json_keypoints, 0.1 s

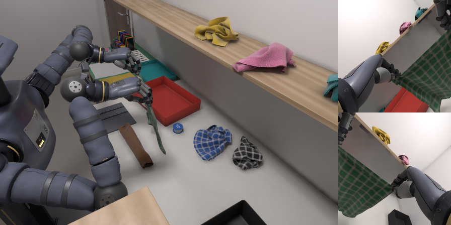R 513 -50 1167, 61 6 -79, 76 24 61, 0, tips 16 47 122, 18 57 126, 5 50 124, -13 48 121, -27 50 109. L 491 161 1166, 61 6 -79, -79 7 -61, 0, tips 13 -42 126, 24 -46 124, 6 -51 126, -10 -43 56, -22 -42 51. Base. Camera 489 -646 1588, 13 77 -62, 99 -16 1
{"right": {"points": [439.8, -58.0, 1261.4, 505.4, -52.8, 1160.6, 520.6, -48.0, 1172.7], "thumb": [15.9, 46.8, 121.6], "index": [17.5, 57.0, 125.7], "middle": [4.5, 50.5, 123.7], "ring": [-12.8, 48.3, 121.5], "little": [-27.3, 50.1, 109.3]}, "left": {"points": [417.4, 153.4, 1260.8, 483.1, 161.3, 1160.2, 498.9, 159.8, 1172.4], "thumb": [12.7, -42.0, 125.5], "index": [24.1, -45.7, 124.2], "middle": [6.0, -50.7, 126.3], "ring": [-10.4, -42.8, 55.9], "little": [-22.0, -42.1, 50.9]}, "base": [0.0, 0.0, 0.000]}

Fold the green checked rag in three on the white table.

{"right": {"points": [439.2, -59.5, 1261.3, 504.9, -54.6, 1160.4, 520.0, -49.9, 1172.6], "thumb": [19.4, 71.8, 107.7], "index": [19.9, 35.9, 116.6], "middle": [4.3, 45.3, 121.0], "ring": [-12.8, 48.7, 121.5], "little": [-27.2, 50.6, 109.3]}, "left": {"points": [416.3, 153.9, 1260.7, 482.1, 162.2, 1160.1, 498.0, 160.7, 1172.4], "thumb": [19.7, -82.0, 105.6], "index": [17.1, -30.3, 116.4], "middle": [3.5, -31.8, 114.3], "ring": [-10.6, -43.1, 55.6], "little": [-21.4, -41.7, 50.3]}, "base": [-53.8, -0.9, 0.038]}
